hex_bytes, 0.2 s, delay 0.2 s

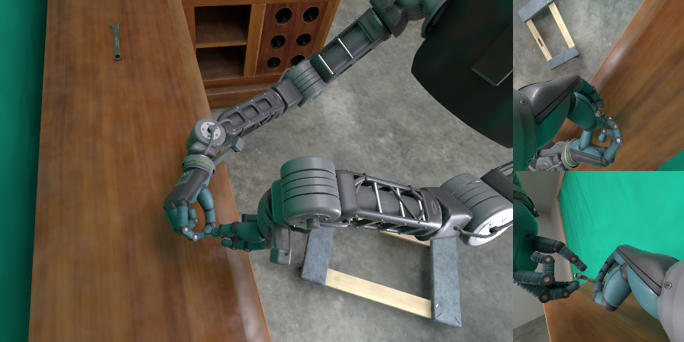R -29 573 185, 33 42 -85, -62 -58 -53, 0, tips 18 35 106, 20 50 107, 6 45 63, -10 43 56. L 10 545 188, -82 57 10, -57 -82 -1, 19, tips 15 -30 124, 24 -64 125, 6 -64 125, -10 -43 56. Base. Camera 1629, 11 85 51, 99 -13 0

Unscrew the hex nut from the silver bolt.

800800800800800800FFF8008008008008008008008008008008008007FB8077F78007F4C05AE8800800800800800800800800800800806815800800800
